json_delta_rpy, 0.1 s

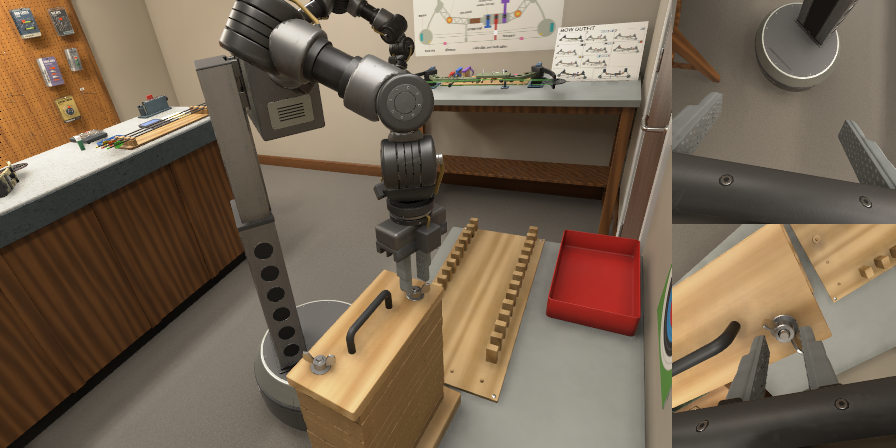R 87 -769 340, -1 0 -100, 94 34 -1, 30. L 501 216 345, -44 -30 -85, -57 82 0, 110. Base. Camera -152 -1273 785, 20 84 -50, 94 -31 -14

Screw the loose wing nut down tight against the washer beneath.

{"right": {"position": {"x": -6.4, "y": 9.1, "z": 8.4}, "rotation": {"roll": 0.0, "pitch": 0.0, "yaw": 0.6}}}
